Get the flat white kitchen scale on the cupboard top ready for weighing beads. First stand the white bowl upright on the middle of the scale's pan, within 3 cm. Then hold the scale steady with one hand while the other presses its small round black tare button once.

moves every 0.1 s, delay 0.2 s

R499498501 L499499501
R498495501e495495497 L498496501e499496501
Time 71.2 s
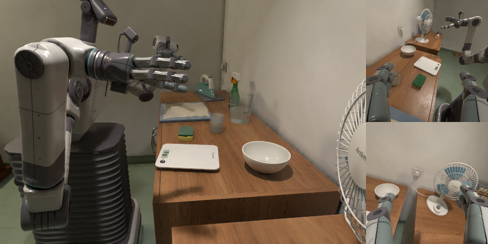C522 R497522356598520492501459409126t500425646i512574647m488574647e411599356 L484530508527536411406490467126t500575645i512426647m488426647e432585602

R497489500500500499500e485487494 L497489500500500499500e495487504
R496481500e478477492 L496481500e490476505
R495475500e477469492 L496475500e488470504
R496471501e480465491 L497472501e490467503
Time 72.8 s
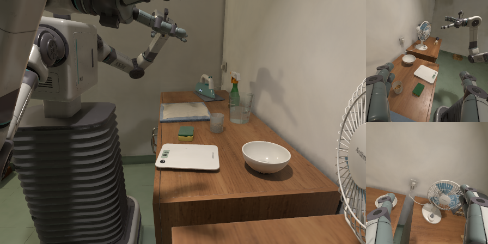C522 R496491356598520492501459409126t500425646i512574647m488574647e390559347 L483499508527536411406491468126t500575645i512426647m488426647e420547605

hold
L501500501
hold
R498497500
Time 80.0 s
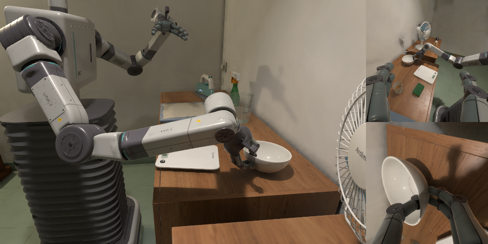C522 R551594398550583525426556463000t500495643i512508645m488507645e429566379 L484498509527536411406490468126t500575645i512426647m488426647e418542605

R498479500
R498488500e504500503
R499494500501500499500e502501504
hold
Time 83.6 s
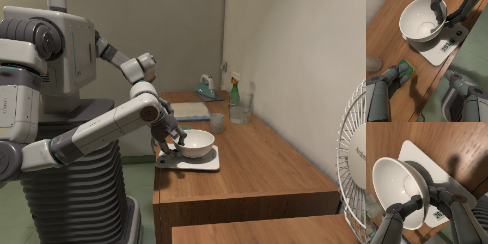C522 R494592414540588527427548451000t500495643i512508645m488508645e387574370 L475580452549583473422528445072t500545646i512456647m488456647e441554560

R499499501t500514492i500489495m500488495
Rt500499500i500499500m500499500
Ri500501500m500501500
Rt500499500i500501500m500502500
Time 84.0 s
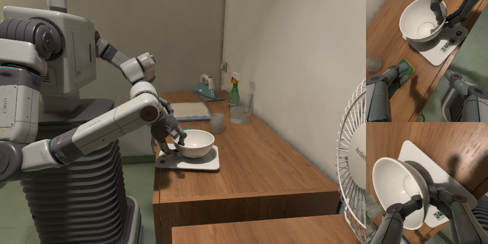C522 R494592414540588527427548451000t500495643i512508645m488508645e387574370 L475579452549583473422528445072t500545646i512456647m488456647e442554560

Rt500499500i500502500m500502500
Rt500498500i500503500m500503500
Rt500491501i500508500m500507500
Rt500488502i500507501
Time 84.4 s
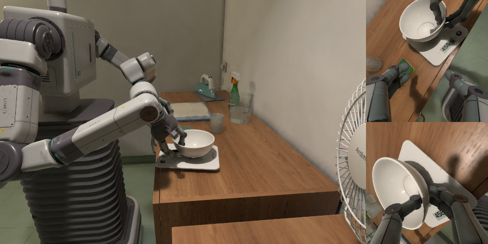C522 R494592414540588527427548451001t500492643i512510646m488510646e387574370 L475579452549583473422528445072t500545646i512456647m488456647e442554560

Rt500491502m500506501
Ri500503501
R498494500t500495500i500506500m500506500 Lt500495500i500506500m500506500
R496487498t500495500m500505500 Lt500489500i500511500m500511500
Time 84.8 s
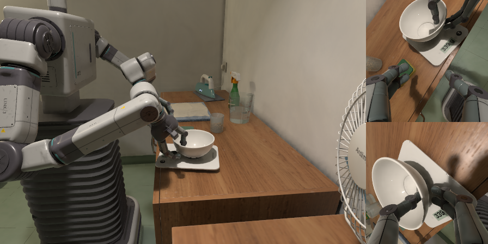C522 R494592414540588527427548451017t500482645i512517646m488516646e386574370 L475579452549583473422528445072t500545646i512456647m488456647e442554560

R493481497499499500500 Lt500488500i500512500m500512500
R490476496498498500500e503496494 Lt500488500i500512500m500512500
R488477495496495498500e501495491 Lt500488500i500512500m500512500
R486485496493490497500e497492487 Lt500491498i500507499m500507499
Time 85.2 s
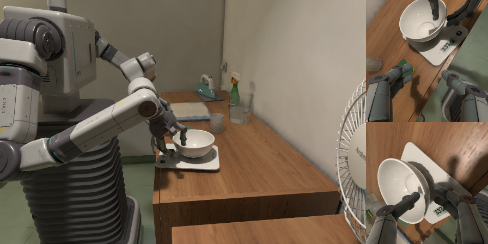C522 R492588413540588527427548451028t500477645i512522646m488522646e387573368 L475579452549583473422528445054t500536646i512465647m488465647e442554560

R487494498491487496500t500505500i500496500m500496500 Lt500498500i500502500m500502500
R488496499490485495500 Lt500497499i500502499m500502499
R489499501490485495500t500505500i500496500m500496500 Lt500487496i500510497m500510497
R491500502490485496500t500504500i500496500m500496500 Lt500498500i500502500m500502500
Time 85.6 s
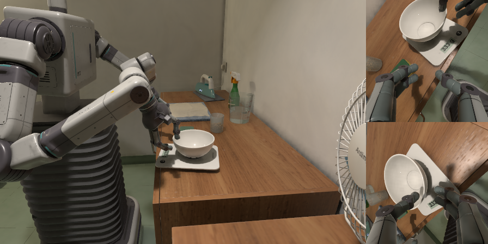C522 R488582411540588524435546440029t500476645i512522646m488522646e385570363 L475579452549583473422528445034t500525645i512475646m488475646e442554559

R493501503489485496500i500499500m500499500 L502501499t500495499i500504500m500504500
R495502504490486495500t500511496i500492498m500492498 L506506495t500506503i500497502m500497502
R495502504490486495500t500501500i500500501m500500501e498492492 L513513489t500504501
R495502504490486495500t500507497i500494498m500494498 L521521482e508493486
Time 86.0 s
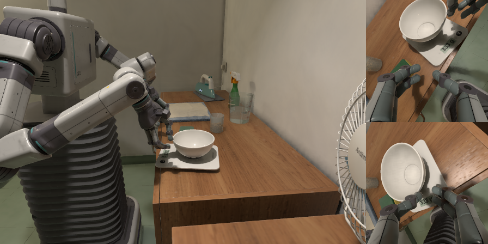C522 R484582411541589519456538419017t500483645i512517646m488517646e383565357 L475580452549583473422528445024t500520644i512479646m488479646e442554559

R495504504490485495500t500496502i500501501m500501501 L523527481499499500500t500502500e509493485
R496506505490485496500 L517529486
R497506505490486496500 L507524494
R497507506491486495500 L502516499e500500499
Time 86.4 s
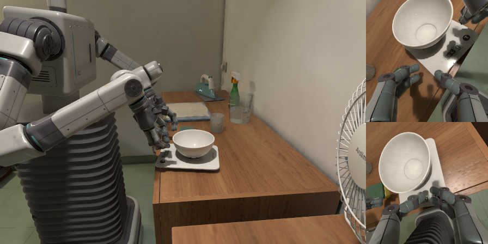C522 R482584413544588515478527406007t500489643i512513645m488513645e382561353 L484589445549583473422528444029t500524645i512477647m488477647e444552554

R497509505493489496500 L499510501e503495501
R497511503495493498500 L499508502e504494501
R499509501498497499500 L500509503e502496501
Lt500504502
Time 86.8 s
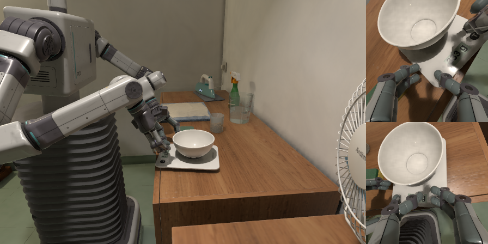C522 R481588415547587512498515401013t500485645i512515647m488515646e382556349 L485596442549583472422527444028t500522644i512477647m488477647e444552552

Lt500506503
Lt500507504
Lt500509504
hold
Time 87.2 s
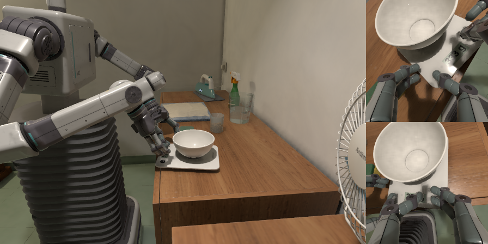C522 R481591415548587512501513401013t500484645i512515647m488515646e381556349 L485597442549582471422527444025t500519643i512477647m488477647e445551553

Lt500510504
R501499501 Lt500511504
Lt500512504
Lt500512504
L501509503t500513504
Lt500513504
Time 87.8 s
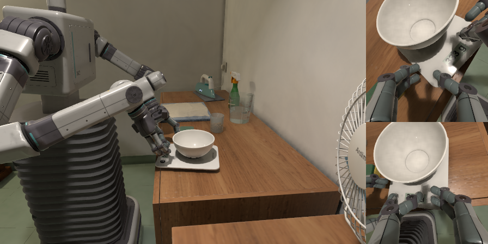C522 R481591415548587512501513401013t500484645i512515647m488515646e382556349 L485596442549583471422526444026t500521645i512477647m488477647e445551553

R499499500 Lt500514504
R499503499499500500500 Lt500515504
R498508499
R498509499 Lt500516504
R498508500 Lt500516503
R499507500 Lt500517503
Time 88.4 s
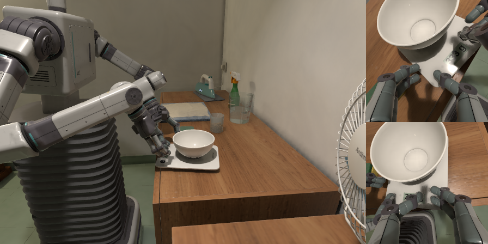C522 R481593415548587511501512401013t500484645i512515647m488515646e381556349 L485596442548583471422526444027t500521645i512477647m488477647e445551553

R500506500 Lt500517503
R500503501
R500500501 Lt500517504
R500494501m500502501
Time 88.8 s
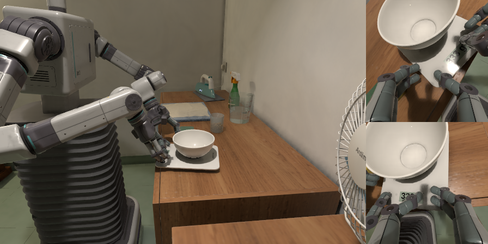C522 R481596414548587511501512401012t500484645i512515647m488514646e380556349 L486596442549582471422526444028t500522645i512477647m488477647e445551553

R500486501e504501500
R500481501e505500499
R499482501e505499498
R499489500e504499499
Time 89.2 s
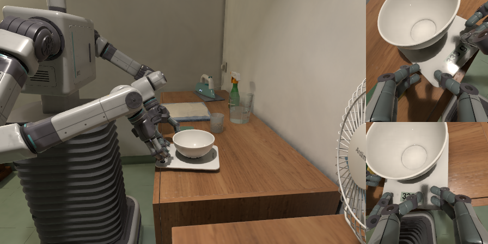C522 R481594414548587511501512401013t500484645i512515647m488515646e381556349 L486596442549582471422526444028t500523645i512477647m488477647e445551553

Re502500500
hold
hold
hold
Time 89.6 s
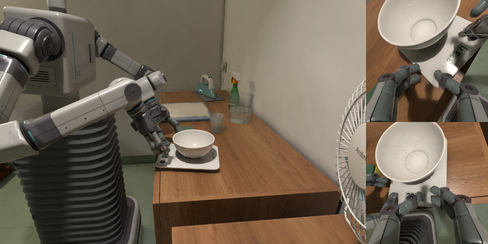C522 R481589414547587511501512401013t500484645i512515647m488515647e382556349 L486596442549582471422526444028t500523645i512477647m488477647e445551553

Lt500516503
hold
R499499501
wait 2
Lt500515504
R499498500t500497500i500503500m500502500 L499508502
R499493498t500491500i500508500m500508500 L499502502
R499488494t500486500i500513500m500513500 L497493503t500518503i500497500m500497500
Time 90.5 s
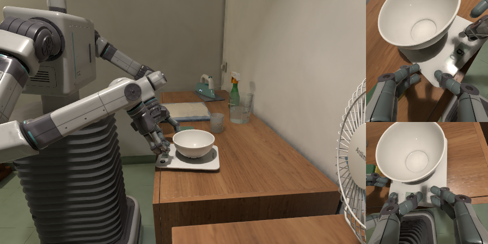C522 R481589414548587511501512401013t500484645i512515647m488515647e382556349 L486596442549582471422526444029t500523644i512477647m488477647e445551553

R497484482t500487500i500513500m500513500 L491478507t500523501i500491500m500491500
R495481469m500509500e481484490 L485464514t500523499i500487500m500487500
R493479461t500496500i500505500m500505500e474485494 L478460522t500503499
R493480458e473489498 L472464528t500493499
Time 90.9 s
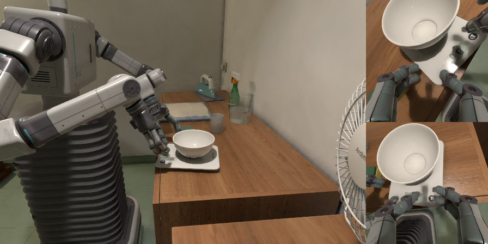C522 R480585410547587511501512401037t500472646i512526647m488526647e380553346 L485593444548583472422527444048t500539648i512474647m488474647e446549554

R494482459e476493501 L472467530t500489499
R496484463e482497503 L475471528
R497488472 L482477521
R498492482 L487485514
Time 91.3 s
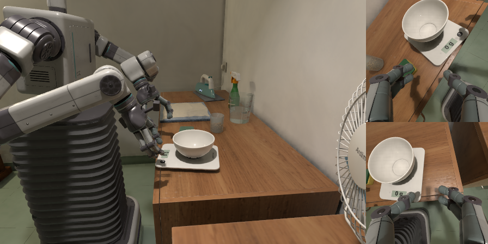C522 R478577392548587512501513401045t500468646i512531647m488531647e368548345 L474577455549583472422528444059t500540646i512464647m488464647e447545564

R498496491 L493492507
hold
R499499501
L499499501
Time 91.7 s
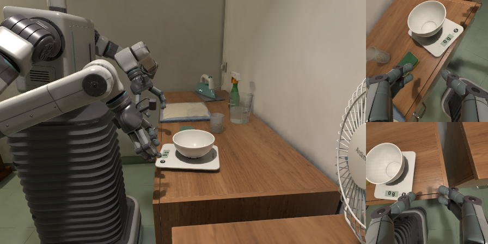C522 R477573383548587512501513401045t500468646i512531647m488531647e364548346 L468570461549583472422528444057t500538646i512464647m488464647e446543569

hold
hold
hold
R498498502
hold
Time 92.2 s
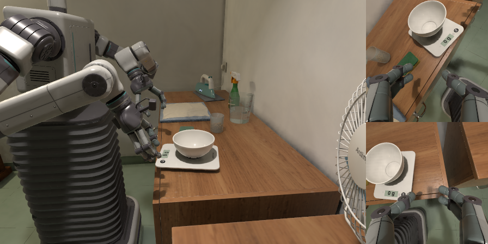C522 R477574383548587511501512401045t500468646i512531647m488531647e364548346 L468570461549583473422528444057t500538646i512464647m488464647e446543569

hold
hold
hold
hold
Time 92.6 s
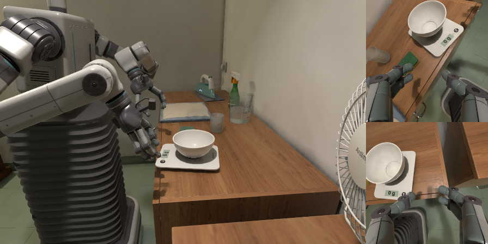C522 R477573383548587511501512401045t500468646i512531647m488531647e364548346 L469570461549583473422528444057t500538646i512464647m488464647e446543569

hold
hold
hold
hold
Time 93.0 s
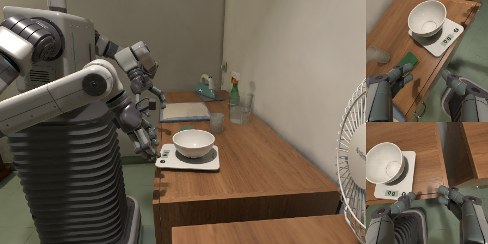C522 R477573383548587511501512401045t500468646i512531647m488531647e364548346 L469570461549583473422528444057t500538646i512464647m488464647e446543569

hold
